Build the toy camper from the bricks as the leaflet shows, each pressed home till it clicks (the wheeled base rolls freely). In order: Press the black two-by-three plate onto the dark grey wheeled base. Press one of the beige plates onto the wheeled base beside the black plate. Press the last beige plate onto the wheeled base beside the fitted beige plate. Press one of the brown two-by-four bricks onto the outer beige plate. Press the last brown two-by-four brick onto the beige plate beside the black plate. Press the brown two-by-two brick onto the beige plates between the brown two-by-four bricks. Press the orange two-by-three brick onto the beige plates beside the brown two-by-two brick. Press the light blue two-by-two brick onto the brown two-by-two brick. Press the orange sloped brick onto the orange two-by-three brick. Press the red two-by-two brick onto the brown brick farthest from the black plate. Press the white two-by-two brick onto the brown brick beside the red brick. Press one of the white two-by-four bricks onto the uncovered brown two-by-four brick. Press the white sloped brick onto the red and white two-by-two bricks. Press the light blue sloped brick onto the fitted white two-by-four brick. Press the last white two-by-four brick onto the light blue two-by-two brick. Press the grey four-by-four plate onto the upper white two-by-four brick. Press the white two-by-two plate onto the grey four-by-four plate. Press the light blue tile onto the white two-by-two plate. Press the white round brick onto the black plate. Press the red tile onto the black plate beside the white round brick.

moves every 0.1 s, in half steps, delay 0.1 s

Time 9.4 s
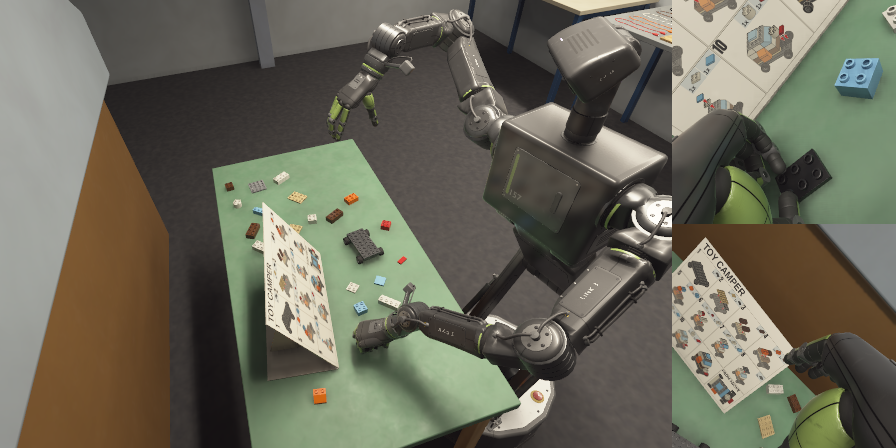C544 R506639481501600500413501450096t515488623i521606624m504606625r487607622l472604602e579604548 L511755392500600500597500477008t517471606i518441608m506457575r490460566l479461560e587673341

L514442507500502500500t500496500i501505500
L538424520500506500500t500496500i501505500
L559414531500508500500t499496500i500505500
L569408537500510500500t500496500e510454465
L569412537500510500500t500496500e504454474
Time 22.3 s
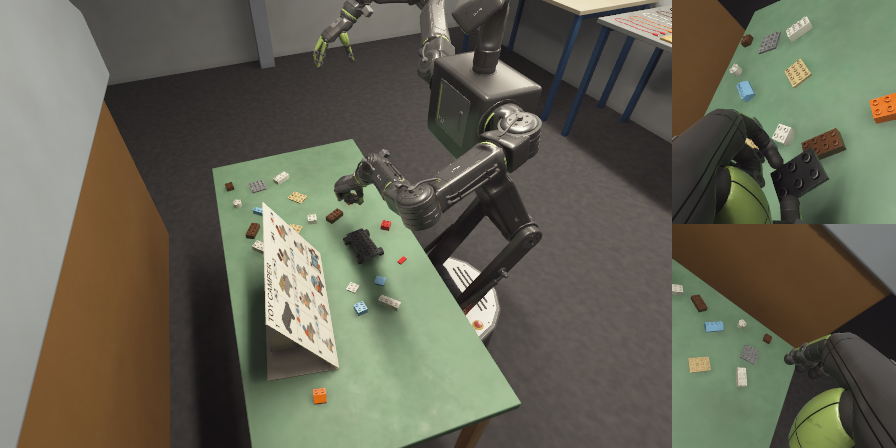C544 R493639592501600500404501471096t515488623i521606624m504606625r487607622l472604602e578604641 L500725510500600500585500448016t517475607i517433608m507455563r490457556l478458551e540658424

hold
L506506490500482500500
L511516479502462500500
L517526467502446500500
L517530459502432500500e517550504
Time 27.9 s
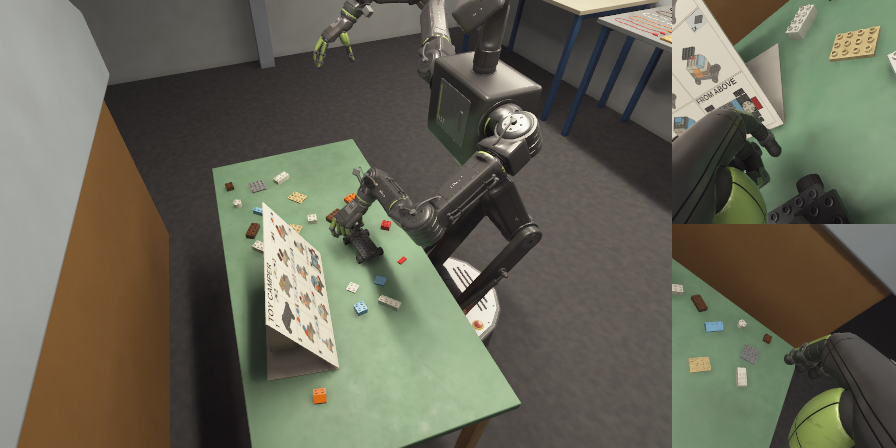C544 R493639592501600500404501471096t515488623i521606624m504606625r487607622l472604602e578603641 L497746491501600500590499543040t515490616i515415617m507456574r490460566l479461560e547680431

L502524500
L506526499
L505524497t501503501
L507522494
L507512494t502505502
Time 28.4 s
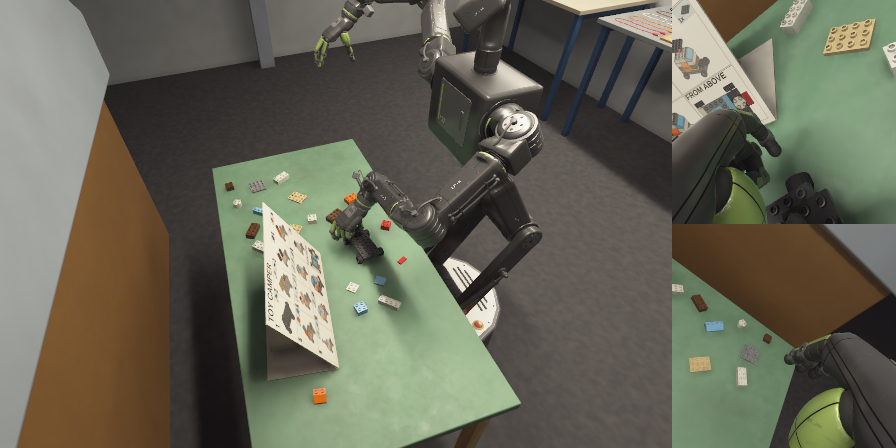C544 R493639592501600500404501471096t515488623i521606624m504606625r487607622l472604602e578603641 L497747492502600501590498543037t514488614i515415617m507456574r490460566l479461560e547681432

L507502494
L505494497
L504492499t502506502e494492499
L504490501
L504490501
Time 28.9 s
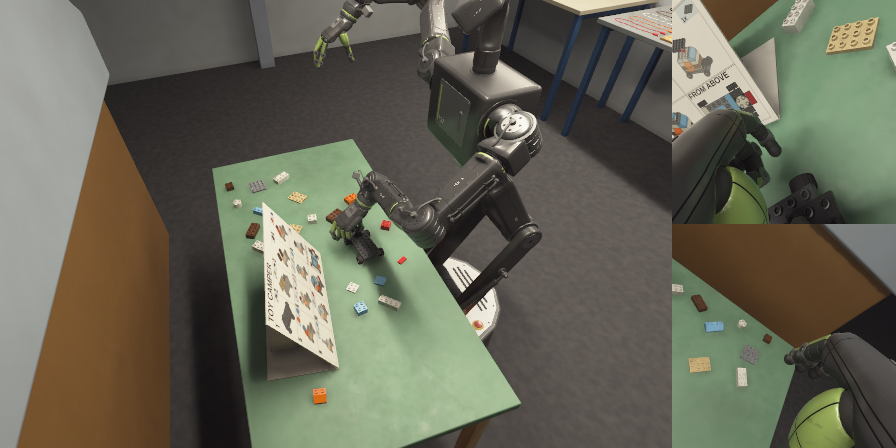C544 R492639592501600500404501471096t515488623i521606624m504606625r487607622l472604602e578604640 L497746491501600500590499543042t516492616i515415617m507456574r490460566l479461560e546680431

L502490500t500501500
L500490498t499499499
L501484498t499497499
L501480498t499497499
L502484500
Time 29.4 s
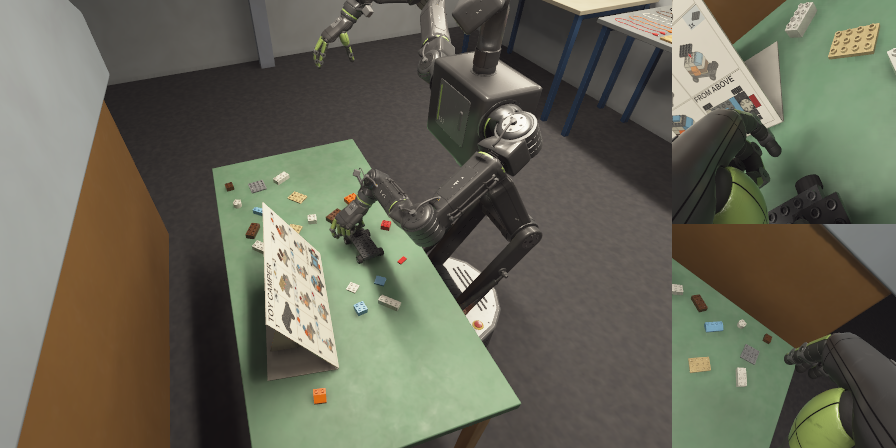C544 R493639592501600500404501471096t515488623i521606624m504606625r487607622l472604602e578604640 L497743491501600500590499543041t516491616i515415617m507456574r490460566l479461560e546679431

hold
hold
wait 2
R500498500
R497498503498498500500e490516509
R491500504497494503500e483530514
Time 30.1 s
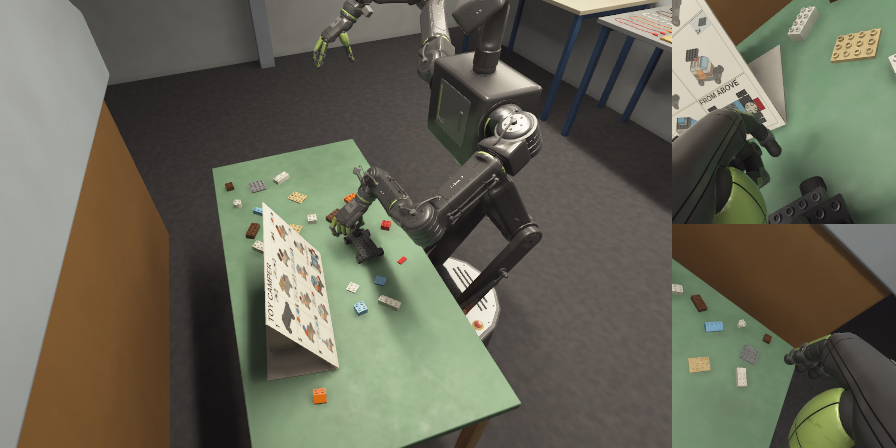C544 R492639592501600499405500470096t515488623i521606624m504606625r487607622l472604602e577605641 L497742491501600500590499543040t515491615i515415617m507456574r490460566l479461560e546678431

R483502508497492503500e476540518
R480504509494492501500e467548518
R475506506494490501500e462556520 L501498498
R470510503495488503500e452560516
R465514498495486503500e443566512
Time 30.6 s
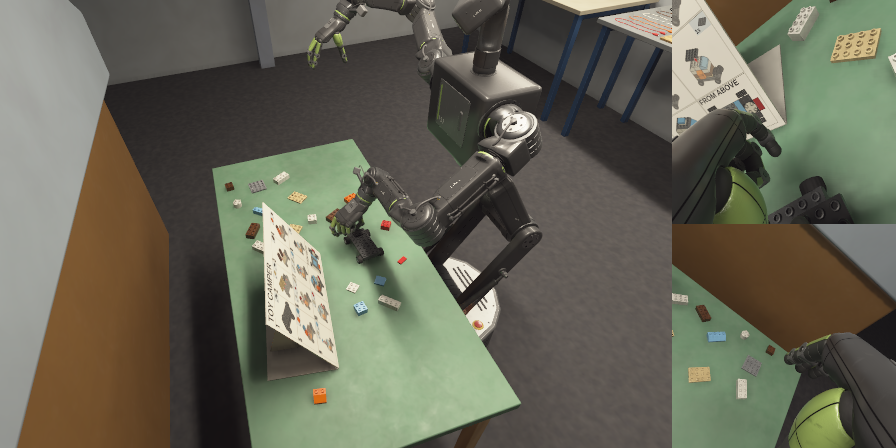C544 R484642594499600493408496461096t515488623i521606624m504606625r487607622l472604602e568618646 L497742491501600500590499543040t515491615i515415617m507456574r490460566l479461560e546678430

R461516493494482501500e434570506
R457518486496480501500e425570498
R453520476499480502500e419570489
R453522466499478502500e414568478
R454518456498476500500e412560470
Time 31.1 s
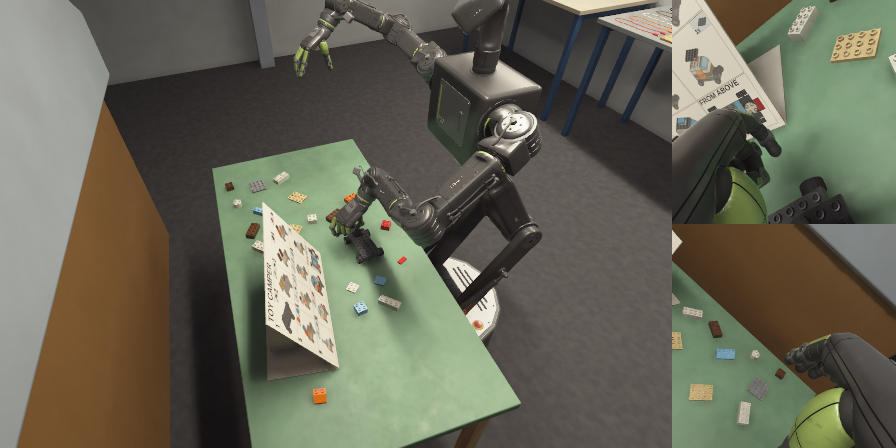C544 R471648588500599489418494444096t515488623i521606624m504606625r487607622l472604602e547638644 L497742491501600500590499543040t515491615i515415617m507456574r490460566l479461560e546678430

R456516445500474500500e412548460
R458512436504472501500
R463508433507474502500
R469504431507474502500
R475502432507476502500
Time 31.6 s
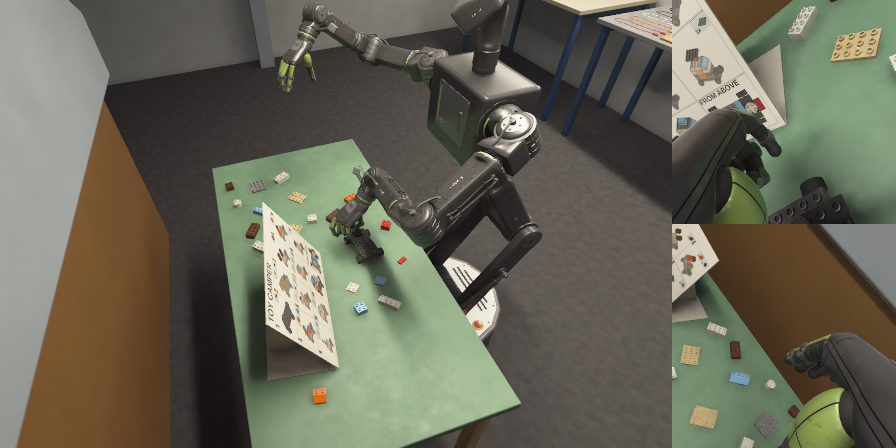C544 R460651571502600493435496424096t515488623i521606624m504606625r487607622l472604602e524648630 L497742491501600500590499543040t515491615i515415617m507456574r490460566l479461560e546678430

R480500433507478502500
R485496438507480502500
R491494447507482502500
R496494458505486503500
R498494467503490503500e478504470
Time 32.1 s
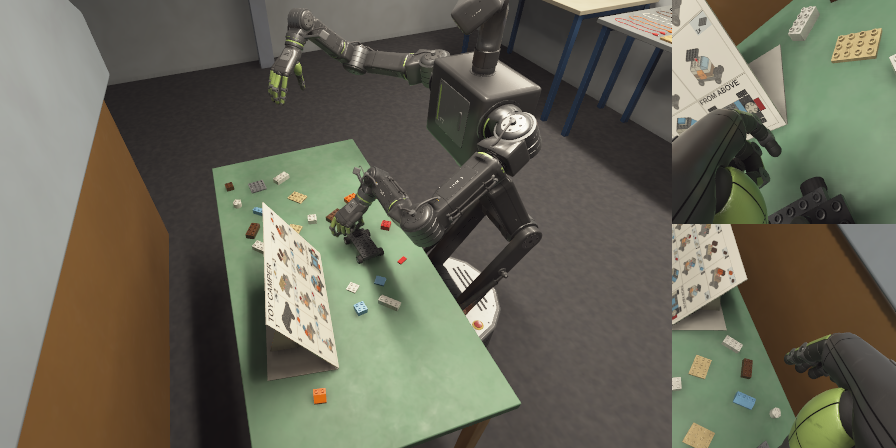C544 R456651558501600499447499415096t515488623i521606624m504606625r487607622l472604602e512648617 L497742491501600500590499543040t515491615i515415617m507456574r490460566l479461560e546678430

R501494479502494501500
hold
R503498497
hold
hold
hold
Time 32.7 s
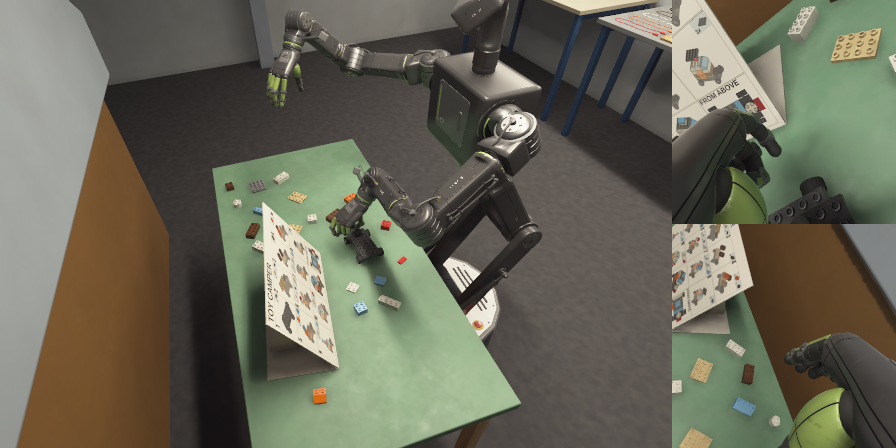C544 R456651555500600500450500414096t515488623i521606624m504606625r487607622l472604602e510649615 L497742491501600500590499543040t515491615i515415617m507456574r490460566l479461560e546678431

hold
R503496497
R505494497
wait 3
Rm500498500
Ri498500500m500481499r500489501l500498501
Ri496500500m500456485r500458494l502476507
Ri495500500m502446462r502437467l506446496
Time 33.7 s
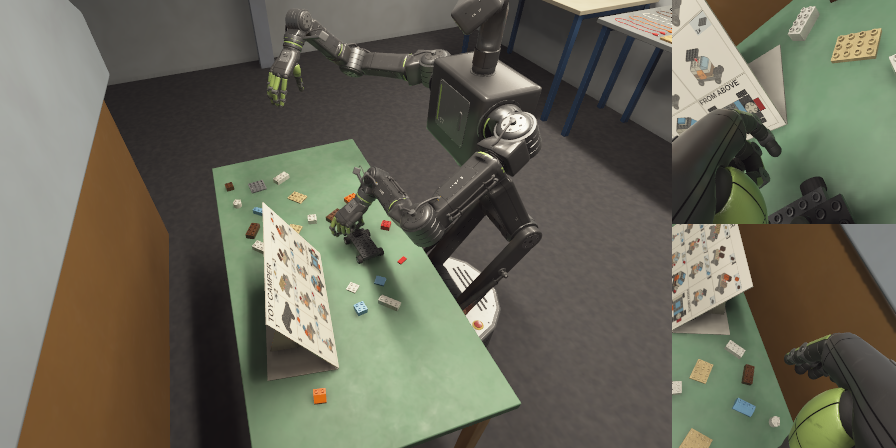C544 R456650555500600500450500414091t515488623i519605624m504582622r487588622l472596606e510649615 L497742491501600500590499543040t515491615i515415617m507456574r490460566l479461560e546678431

Rm502461457r503452448l507440467
Ri498500500m502484471l504464455
Rl501491467
Rm500499494l500501488
Rt500501500i500499500m500500495r500500495l501501494
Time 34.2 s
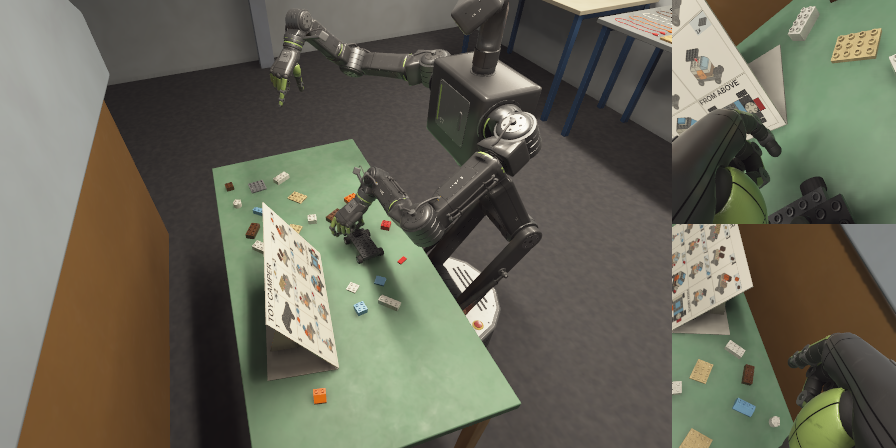C544 R456650555500600500449500414072t515488623i515605624m506543578r490540571l478538564e510649615 L497742491501600500590499543040t515491615i515415617m507456574r490460566l479461560e546678430

R502516500500508500500t500512501i500489501 L493482496500510500500
R500546500500522500500t500515501i500487501 L477458491500526500500
R498580500500538500500t500507501i500495501 L459430485500544502500
R496606501500552500500t500512501i500487501m500500499r500501498l500500499 L444408483500560502500e494418448
R494618501500558502500t500503499i500495499m500500501r500501500l500501500 L438396480500566502500e495404448
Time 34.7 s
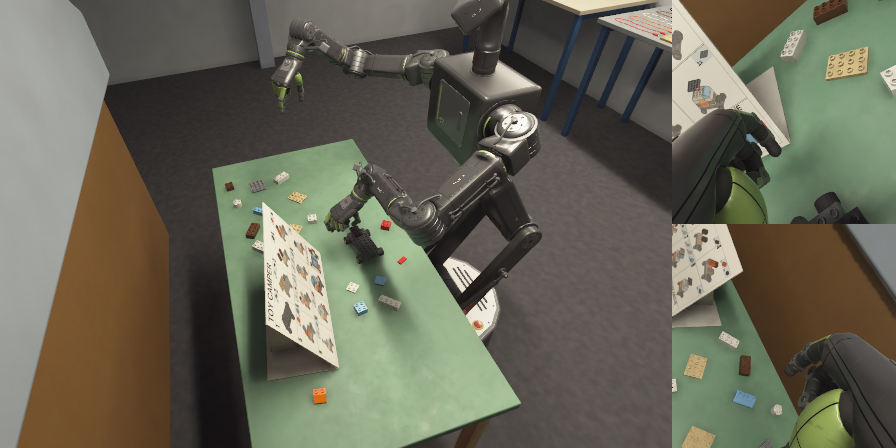C544 R455667555501600500428501430050t515502625i515591626m506543574r490540566l479539559e516655620 L488729488500600499599500513040t515491615i515415617m507456574r490460566l479461560e545667422

R494622501500560502500t500507500i500494500m500500499r500501500 L438394480502568500500
R496622501500560500500t501518498i501485499m500500497r500500498l500500498 L446408482502558500500
R496624501500560500500t498498499i500502499m500500501r500499500l500499500 L459428485502542501500
R494624501500560502500m500500502 L477458491502526501500
R494622501499560502500t499489500 L493482496
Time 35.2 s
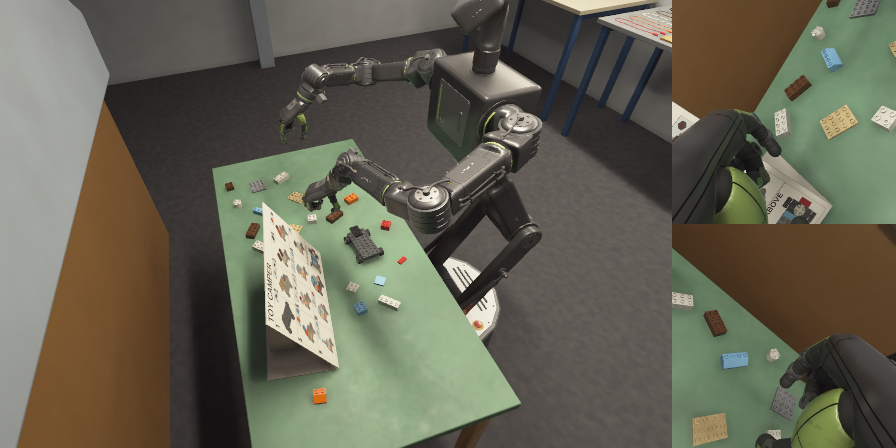C544 R454698556501600500403501474036t515511624i516583625m506543573r490540565l479539559e522668622 L476709485500600500595500469040t515491615i515415617m507456574r490460566l479461560e545650415

R495622503500560502500t501496500
R495622503500560500500t501499500
R494622501500560500500 L502498500
R494620501502560501500
R494602501502552501500e497550439
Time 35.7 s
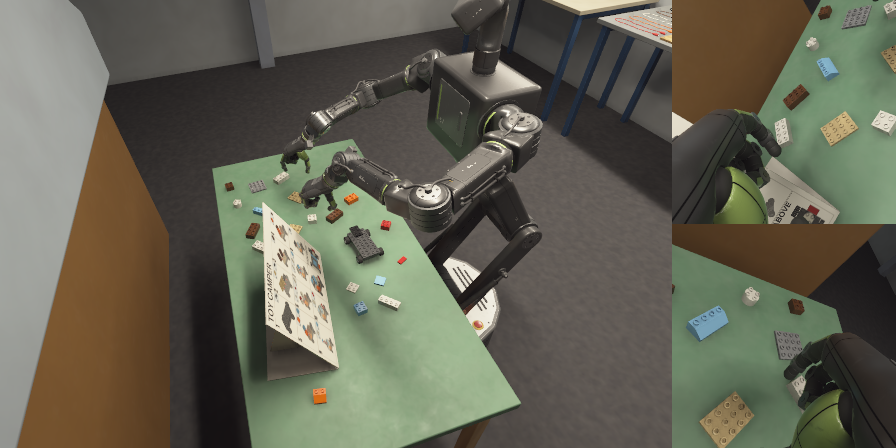C544 R452732557501600500405501530047t515504624i515589624m506543574r490540566l479539559e524686609 L475708485500600500594500467040t515491615i515415617m507456574r490460566l479461560e545650415

R496576501500538500500
R498542500500524500500
R502514500
hold
R502498500
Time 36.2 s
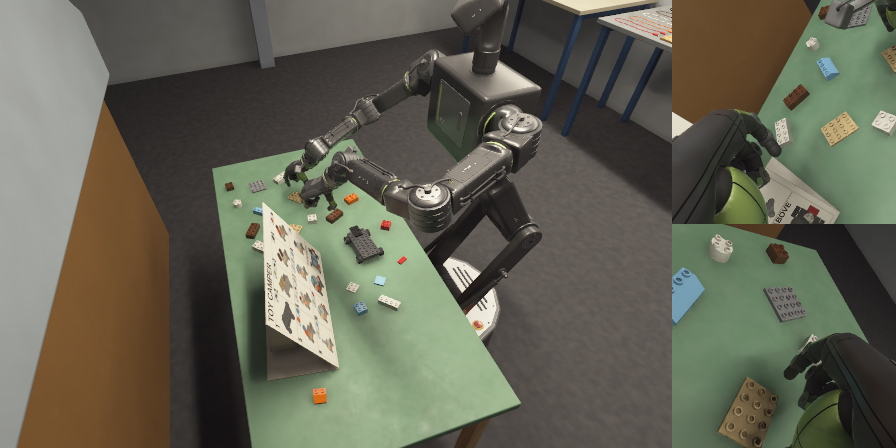C544 R451747558501600500415500553047t515504624i515589624m506543574r490540566l479539559e523691602 L475708485500600500594500467040t515491615i515415617m507456574r490460566l479461560e545650415

hold
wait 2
L504500499
R500496500
hold
hold
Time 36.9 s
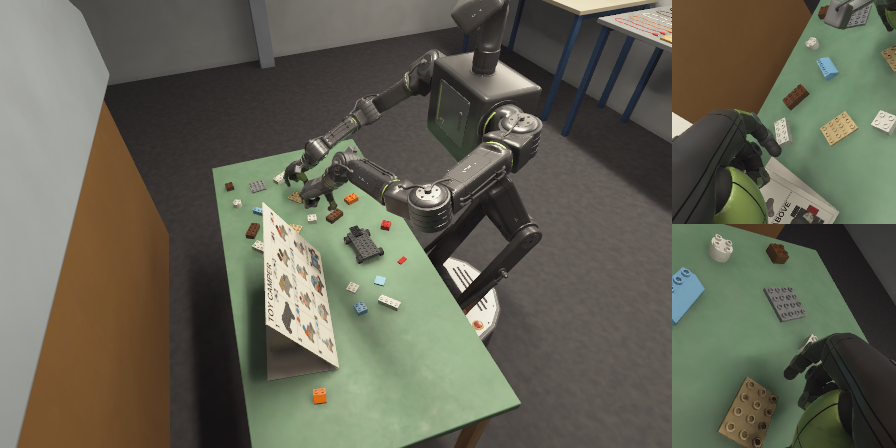C544 R450747558501600500415500552047t515504624i515589624m506543574r490540566l479539559e523691602 L476708485500600500594500467040t515491615i515415617m507456574r490460566l479461560e545650415

R501502498
R498522492500500502500
R495544487
R496550491
R499542494
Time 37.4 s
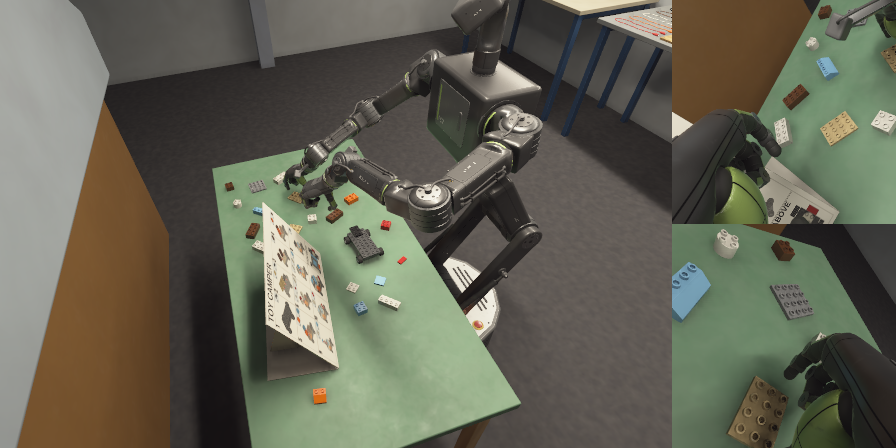C544 R449753556500600500415500552047t515504624i515589624m506543574r490540566l479539559e524693598 L476708485500600500594500467040t515491615i515415617m507456574r490460566l479461560e545650415

R501522498
R506512501 L502498500
hold
hold
R504512501t502503495i500496492
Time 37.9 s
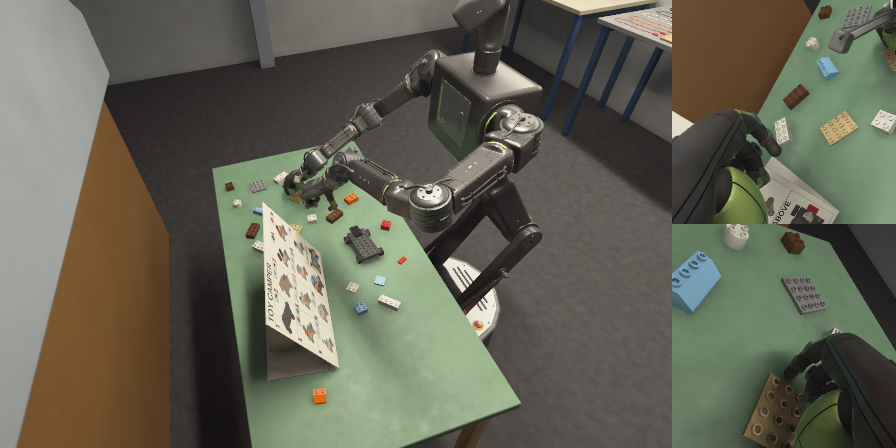C544 R449756555500600499415501552047t513504623i515589624m506543574r490540566l479539559e524694597 L476708484500600500594500467040t515491615i515415617m507456574r490460566l479461560e545650415

R504514501t502505493
Rt503505493i500496492
Rt502507491i500496492
Rt501506492i500495493
Rt500503500i500498501
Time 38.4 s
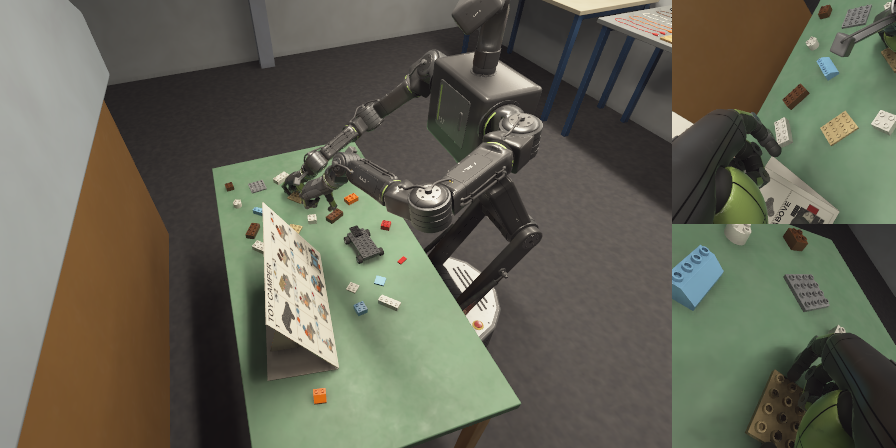C544 R449758556500600500415500552037t516511613i515582612m506543574r490540566l479539559e524695596 L475708484500600500594500467040t515491615i515415617m507456574r490460566l479461560e545650415

Rt499504503i500496504m500500498r500501499l500501499
Rm500500497r500501498l500501498
Rt500503501m500500497r500500497
Rt500505499i501495498m500500497r500500497l500500498
R502500501i501494497m500500497r500500497l500500498
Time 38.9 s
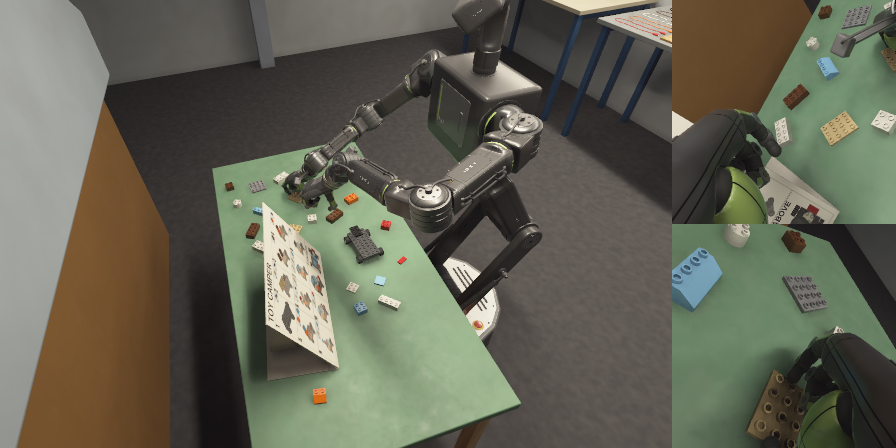C544 R449757555500600500415500552035t515513614i515581615m506543571r490540563l479540557e524694596 L476708484500600500594500467040t515491615i515415617m507456574r490460566l479461560e545650415

R504496501t500506499i501493498m500500497l501501498
R504486501t500507499i501492498m500500497r500501498l501501498
R502478501
R502482500t500509498i501491498m500500497r499501498l500500498
hold
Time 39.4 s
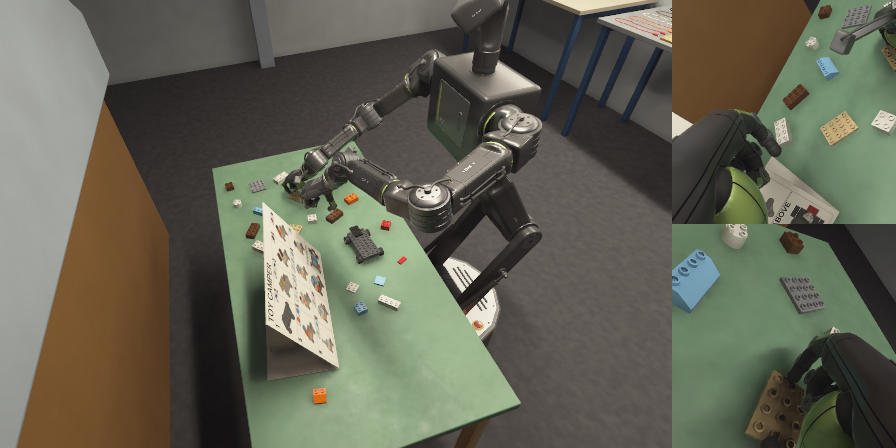C544 R449755556500600500415500552035t515513613i515581613m506543567r491541560l479541554e524694597 L475708485500600500594500467040t515491615i515415617m507456574r490460566l479461560e545650415

Rt500511498i501489498m500501498r500501498l500500498
hold
R501494498m500501498r500501498l500501498
R510480489498496500500
R523466476498490500500
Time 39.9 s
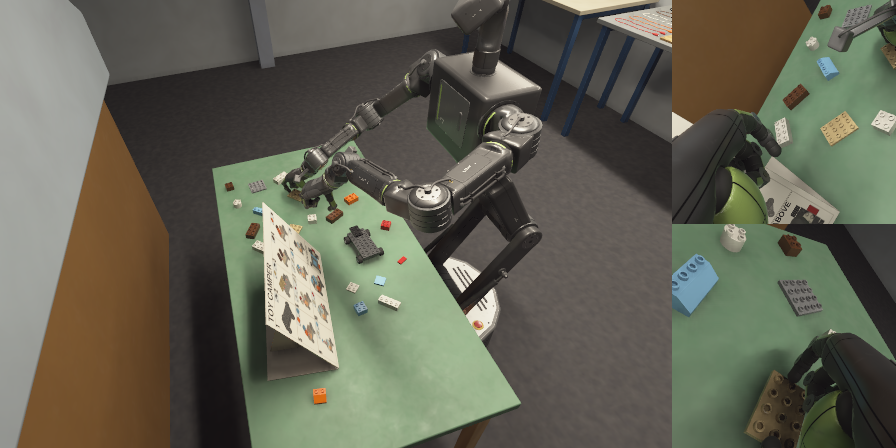C544 R450753555500600500414500551035t515513613i515581613m506545563r490542557l478541551e524694598 L475708484500600500594500467040t515491615i515415617m507456574r490460566l479461560e545650415

R549468449500480502500e504498509
R569476421499470502500e507504502
R579482409498466500500e509510494
R582484406498464499500e507514486
R582484408498464500500e506516482
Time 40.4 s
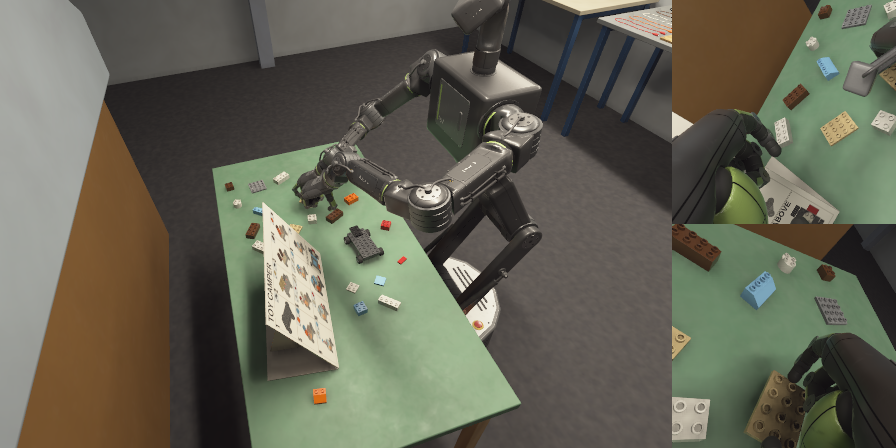C544 R467747535499600498404500527035t515513613i515581613m506545563r490542557l478541551e526695598 L476708484500600500594500467040t515491615i515415617m507456574r490460566l479461560e545650415

R581482408496464501500e504516476
R580482406496464499500e503514468
R581482408498464499500e499514463
R581484408498464499500e498514457
R581484408496464499500e499514453
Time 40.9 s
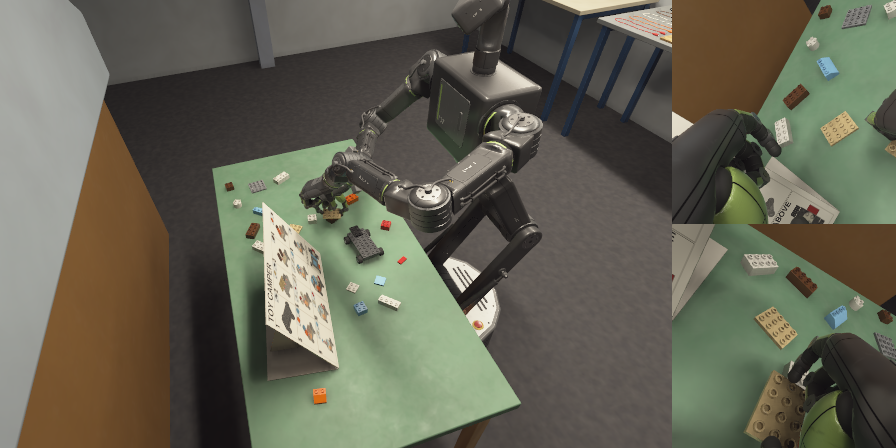C544 R491742507501600495401500490035t515513613i515581613m506545563r490542557l478541551e527699590 L475708484500600500594500467040t515491615i515415617m507456574r490460566l479461560e545650415

R581482408496464499500e497512447
R579484411498466499500e498512443
R574488416498468499500e500510442
R566496424498470499500e504508450
R542516453498482500500e507508469
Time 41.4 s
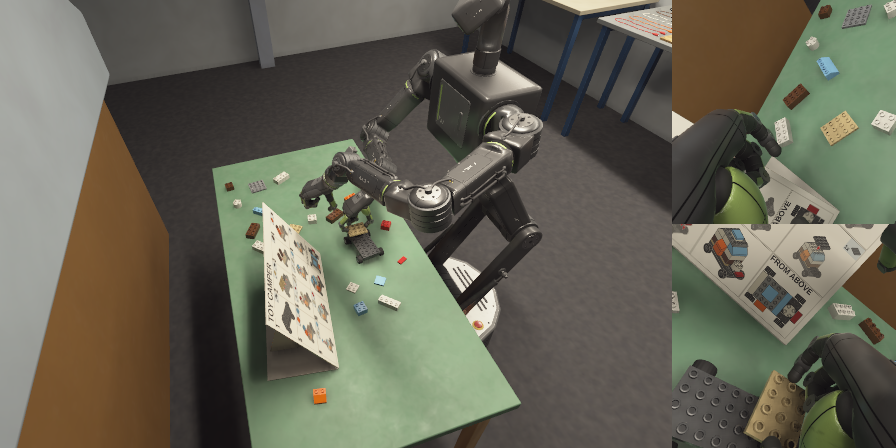C544 R511740484503600493408500461035t515513613i515581613m506545563r490542557l478541551e527703575 L476708484500600500594500467040t515491615i515415617m507456574r490460566l479461560e545650415

R518532481498492500500
R505524497
hold
hold
hold
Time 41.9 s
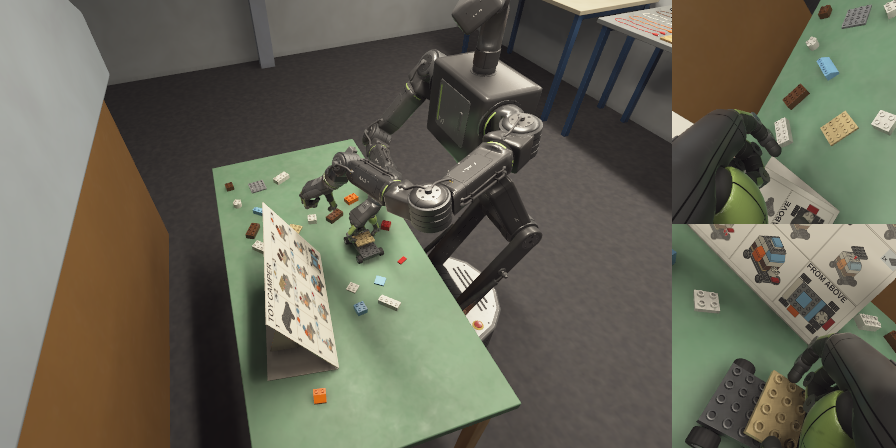C544 R512744483503600492409500459035t515513613i515581613m506545563r490542556l478541551e529704574 L476708484500600500594500467040t515491615i515415617m507456574r490460566l479461560e545650415

hold
hold
hold
R501498504
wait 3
R500508510501498498500
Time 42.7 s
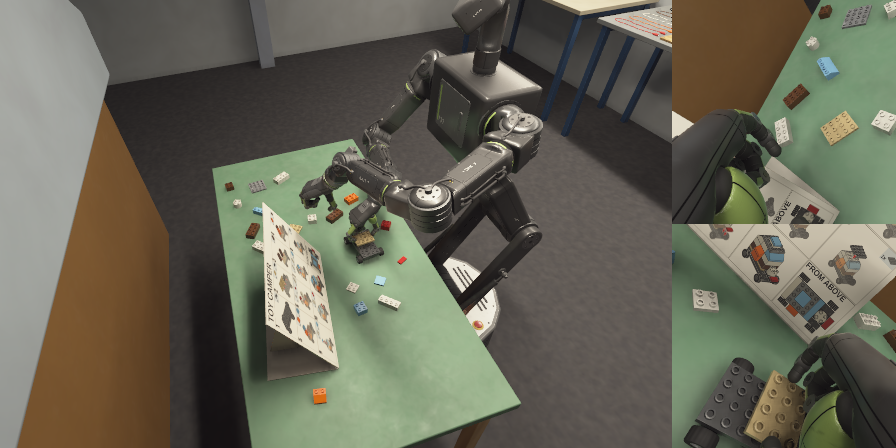C544 R512744483503600492409500459035t515513613i515581613m506545563r490542557l478541551e529704574 L476708484500600500594500467040t515491615i515415617m507456574r490460566l479461560e545650415

R498518517501496498500
R497516515501496498500
R499508506
R500504502
R502504501
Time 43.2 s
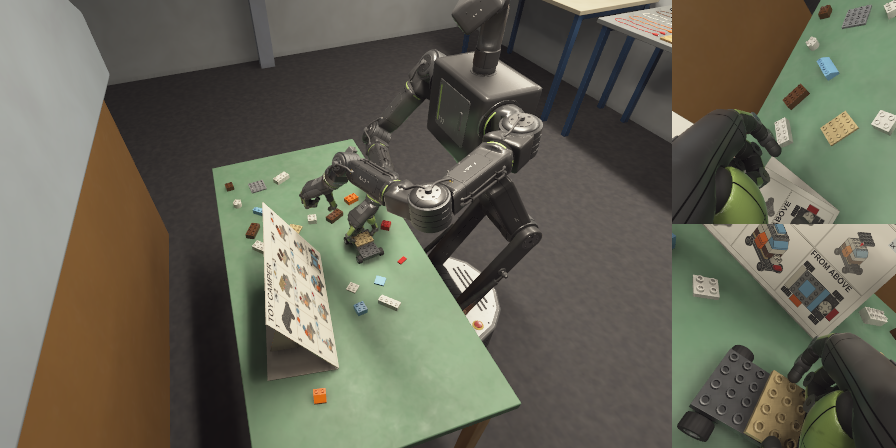C544 R511748486505600494410502457035t515513613i515581613m506545563r490542556l478541551e529704577 L475708484500600500594500467040t515491615i515415617m507456574r490460566l479461560e545650415

R502502501
hold
hold
R500512500503500495500t501516497i502484497
R500524500503500489500t501517496i502483496
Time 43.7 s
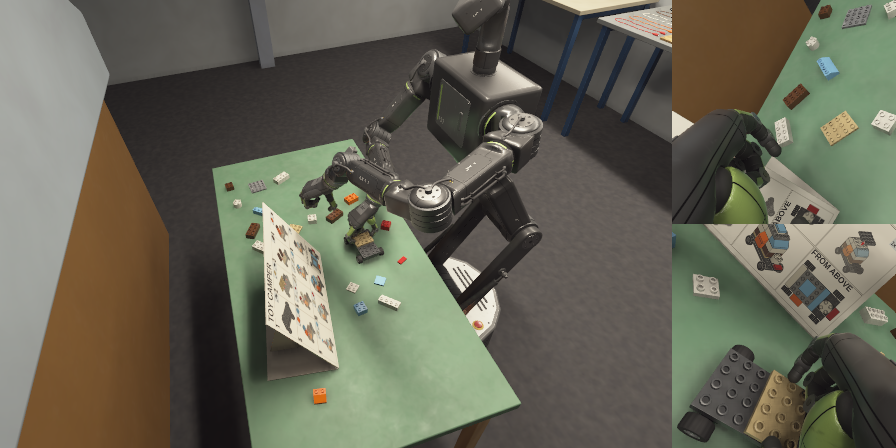C544 R511748485507600494410504457036t515512613i515580613m506545563r490542557l478541551e529704577 L476708484500600500594500467040t515491615i515415617m507456574r490460566l479461560e545650415

R499530502507500486500t501519496r500501499
R499536504507502488500i503484496
R502534508504502499500t501520497i502485497
R505532511500500508500
R507530511499500513500t501522494i502486497
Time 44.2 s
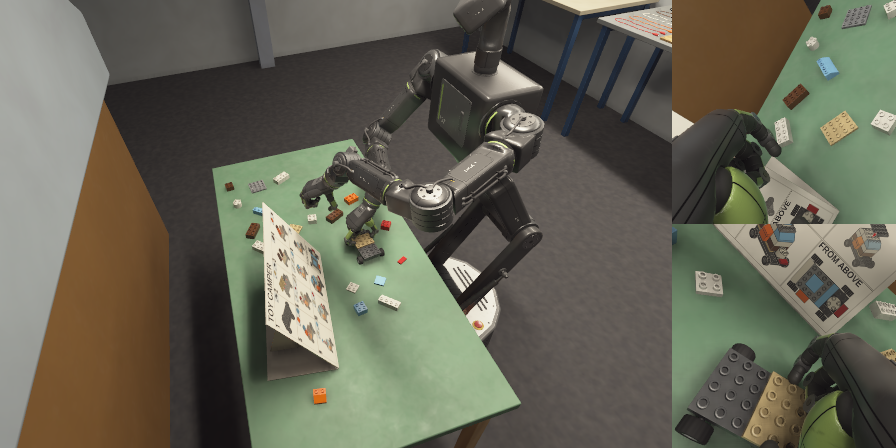C544 R511750485509599494410505457037t516509612i516578610m506545563r490543556l478541551e529704576 L476708484500600500594500467040t515491615i515415617m507456574r490460566l479461560e545650415

R507530511498502511500
R502530508504500499500
R498528507509500487500t500519498
R498528507506502492500i501486498
R502524508501502504500t500516498i500491500e501502506
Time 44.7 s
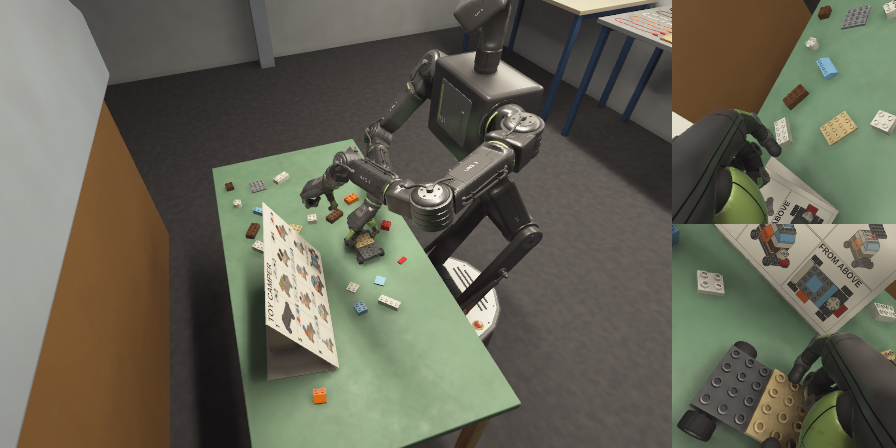C544 R511750485508599494410505457035t516511610i517577608m506545563r490543556l478541551e529704576 L476708484500600500594500467040t515491615i515415617m507456574r490460566l479461560e545650415

R502512510m500500501r500500501l500500501e500500508
R500502508504500499500
R501500504t500511499i500495501m500500502r500499502
Rt500507500i500499502m500499503r500499502l501499502
Rt500507499m500499503r500499503l501499503
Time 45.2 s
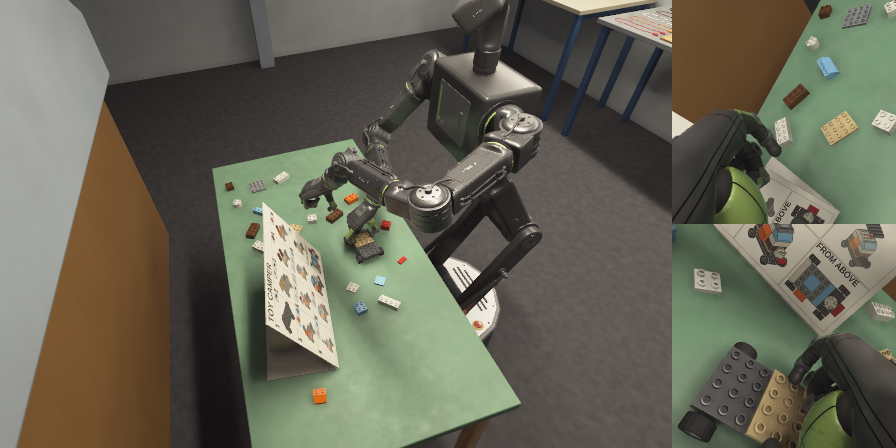C544 R511750486508600494410505457034t515511611i516577609m506544566r490542558l478541553e528704576 L475708484500600500594500467040t515491615i515415617m507456574r490460566l479461560e545650415

Rm500499503r500499503l501499503
Rm500500503
hold
hold
R502502501t500505499r500500501
Rt500502500i500499500r500500501
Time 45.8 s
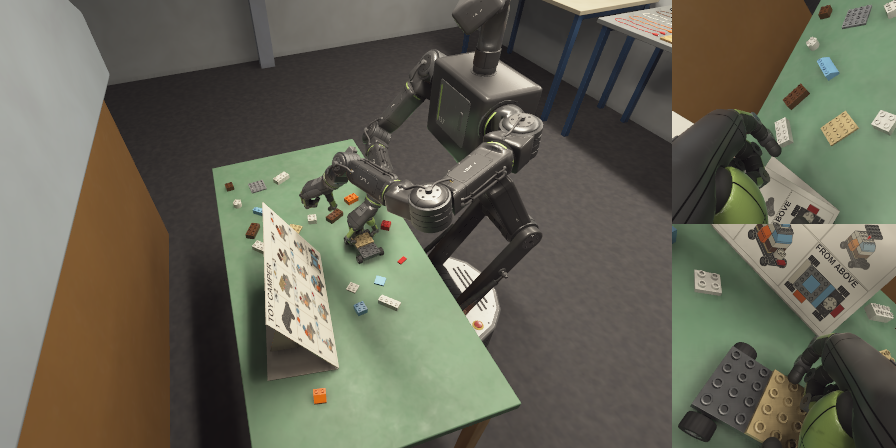C544 R511749486508600494410504457034t515512611i516578610m506544569r490541561l479540555e528704577 L476708484500600500594500467040t515491615i515415617m507456574r490460566l479461560e545650415

R500500502t500499502i500501502r500500499
R502496501t500496505i500503505r500500499
R502478501t499494508i499506509
R500462502t500495509i499511513m500500502r500500502l500500502
R487460497503500503500t500498505i499508508m500500503r500499503l500499502
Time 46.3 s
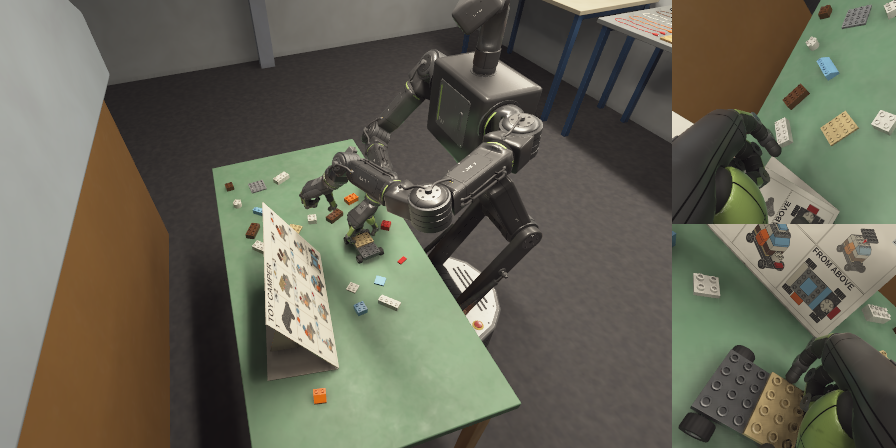C544 R511745486508600495410505457044t515505620i515585620m506544570r491541561l479540556e527703576 L476708484500600500594500467040t515491615i515415617m507456574r490460566l479461560e545650415

R472470495504502507500m500500504r500499503l500499503
R459484492507502511500i500500499l500500502
R453496491509502510500r500500502l500500502
R469500493506502507500m500500501
R491498498
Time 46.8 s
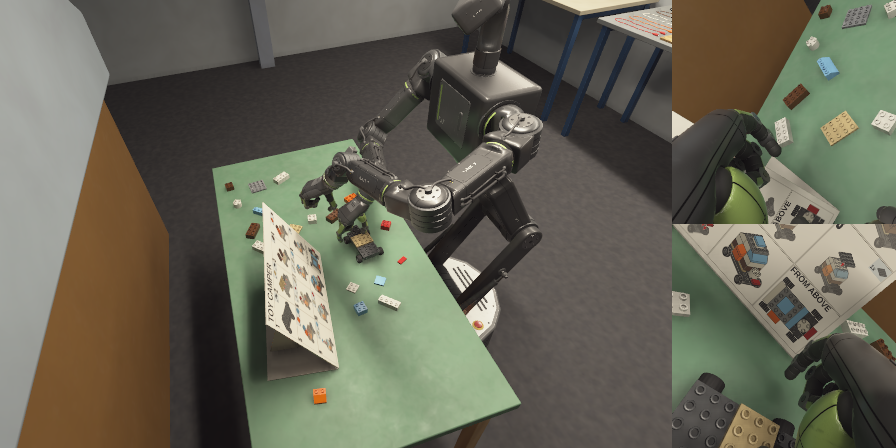C544 R501742484501600500409501459045t515506622i515588622m506544574r491540565l478539559e524700571 L475708484500600500594500467040t515491615i515415617m507456574r490460566l479461560e545650415

R500498502
hold
R501500504
R501512506
R499522506e501500506
